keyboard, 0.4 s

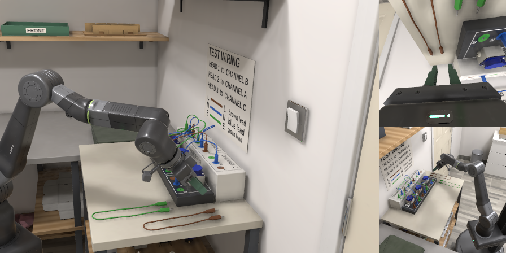R 52 542 1084, 63 74 23, -30 -4 95, 27. Base. Camera 636, 1 31 95, 100 -4 0

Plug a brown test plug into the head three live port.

> d13 f20 w3 k2 q3
